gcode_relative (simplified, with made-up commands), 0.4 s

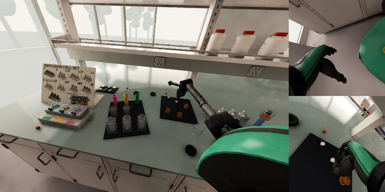R 537 -665 890, 0 0 -100, 65 -76 0, 18, tips 17 24 106, 17 69 108, 6 43 74, -10 40 66, -22 39 60. L 131 312 419, -13 16 -98, -99 7 14, 96, tips 15 12 123, 21 -106 124, 4 -106 125, -13 -107 122, -28 -104 102. Base. Head -32 28. Camera 122 -48 1343, 70 -47 -54, -53 -85 5

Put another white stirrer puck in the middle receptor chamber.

T1 G91 G1 X-1.0 Y-1.5 Z-3.4 A0.0 B0.0 C0.0 S17.4
